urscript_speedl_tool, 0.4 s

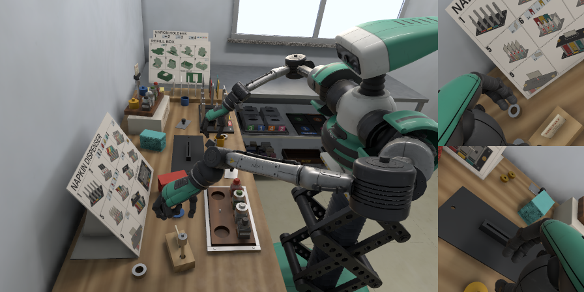R 17 641 1114, 0 100 0, -100 0 -7, 30, tips 15 24 124, 24 69 126, 6 69 125, -10 40 66, -22 39 59. L -72 584 578, 1 100 0, 100 -1 4, 54, tips 15 -12 125, 24 -81 125, 6 -81 125, -10 -40 66, -21 -39 59. Base. Camera 751, 4 53 85, 100 -7 0

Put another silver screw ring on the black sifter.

speedl(in_tool([0.000, 0.000, 0.000, 0.00, 0.00, 0.00]), a=5) # right
rq_move(174) # right
set_thumb([0.000, 0.000, 0.000]) # right
set_index([0.000, 0.000, 0.000]) # right
set_middle([0.000, 0.000, 0.000]) # right
set_ring([0.000, 0.000, 0.000]) # right
set_little([0.000, 0.000, 0.000]) # right
speedl(in_tool([-0.119, -0.201, 0.109, 0.00, -0.01, -0.32]), a=5) # left
rq_move(112) # left
set_thumb([0.000, 0.000, 0.000]) # left
set_index([0.000, 0.000, 0.000]) # left
set_middle([0.000, 0.000, 0.000]) # left
set_ring([0.000, 0.000, 0.000]) # left
set_little([0.000, 0.000, 0.000]) # left
set_base([0.000, 0.000, 0.000])
